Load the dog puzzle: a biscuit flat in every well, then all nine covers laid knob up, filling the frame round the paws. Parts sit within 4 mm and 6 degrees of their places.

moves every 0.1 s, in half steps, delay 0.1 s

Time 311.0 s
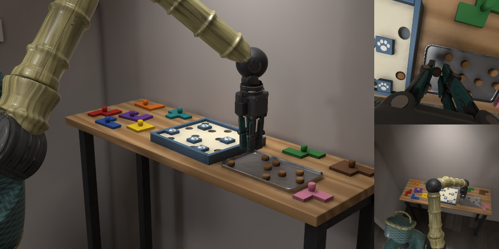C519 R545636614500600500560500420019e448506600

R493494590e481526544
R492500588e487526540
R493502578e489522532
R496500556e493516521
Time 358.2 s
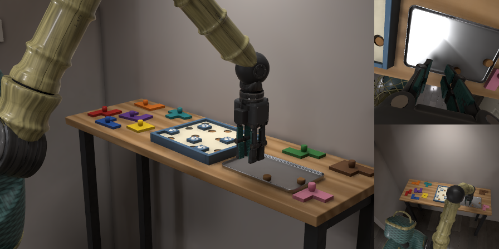C519 R544635587499600501564501423032e462493555

R542500455
R525500475
R508500490
hold
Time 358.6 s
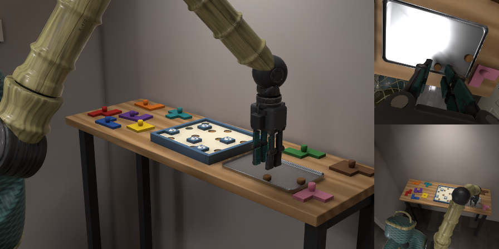C519 R552635579500600500564501423032e468495549

R500498500
hold
R500504500
R499526502
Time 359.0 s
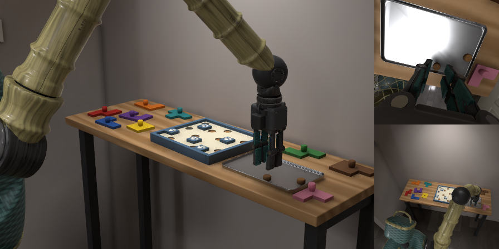C519 R552635578500600500564500423032e468495549

R501548503
R502544501
R500524500
R497506501
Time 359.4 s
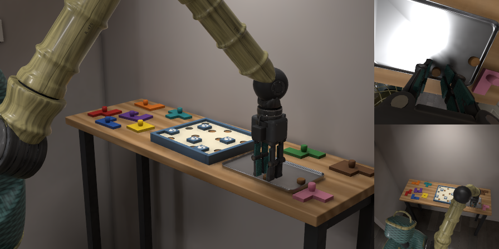C519 R552644578500600500564500423032e472498551

R497504501
hold
R500504500500500500490
R500504500500500500490
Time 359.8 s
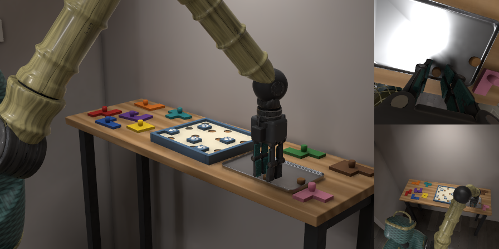C519 R552644579500600500564500423032e473499551

R500504500500500500490
R500504500501500498493
hold
hold
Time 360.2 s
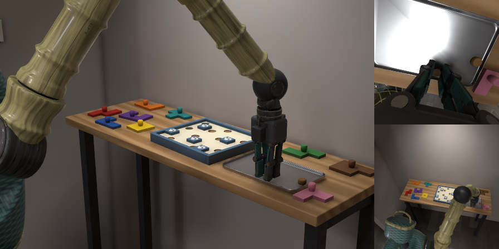C519 R552644579500600500564500423019e473499551

hold
R500494500500500500494
R497484501
R494464506
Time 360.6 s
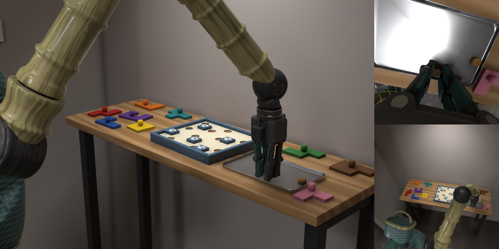C519 R552643579500600500564500423019e472498551

R491452516
R479460537
R467478561
R458490583
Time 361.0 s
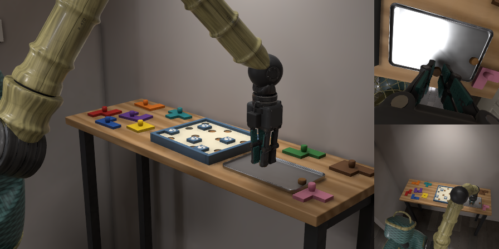C519 R549635584500600500564500423019e467495552

R450496595
R445498598
R447500598
R449500599
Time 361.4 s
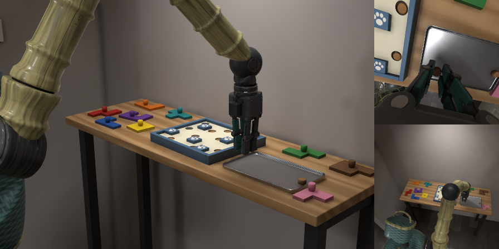C519 R538634605500600500564499423019e459494564

R449498599
R446498600
R446500600
R449500599e462510559
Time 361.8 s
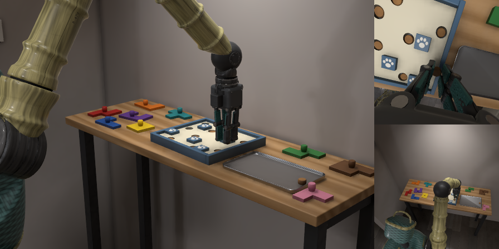C519 R527634626500600499564499423019e452495577

R449498599
R447498596
R447498598
R449500599
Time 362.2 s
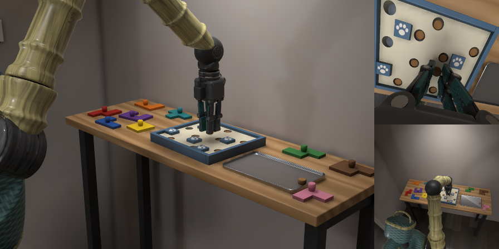C519 R515634648500600499564499423019e443498590

R449500599
R451500591
R457498581
R469498557
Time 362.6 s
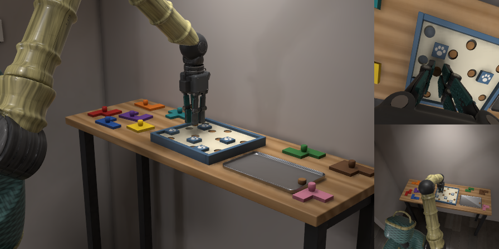C519 R505634669500600499564499423019e436502601

R481500538
R492500516
hold
hold
